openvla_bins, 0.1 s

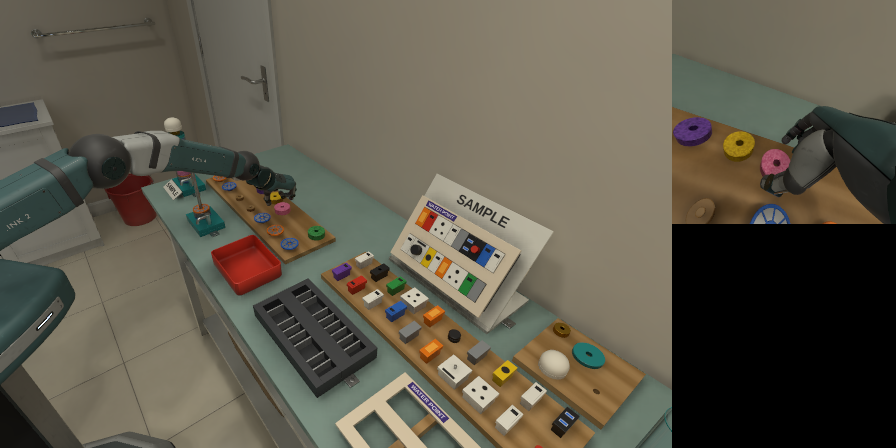R -172 -76 1244, -16 55 82, 90 -26 36, 37, tips 15 11 124, 15 83 126, 6 43 74. Base. Camera 718, -1 -81 -58

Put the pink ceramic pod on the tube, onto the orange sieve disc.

128 128 128 128 128 128 101 128 128 128 128 128 128 128 128 128 128 128 128
